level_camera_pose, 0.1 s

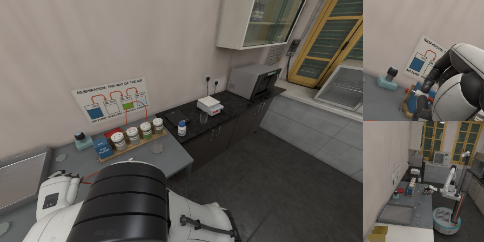R -504 552 257, -36 70 62, -19 -71 68, 0, tips 25 51 154, 26 78 156, 9 64 89, -14 61 79, -31 59 72. Base. Camera 719, 0 61 79, 100 0 0
R374638314464570562481429568000t500500500i500500500m500500500r500500500l500500500 B500500500

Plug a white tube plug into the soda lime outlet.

R378632324472560575484420558000t504521488i504481489m500499501l501499500
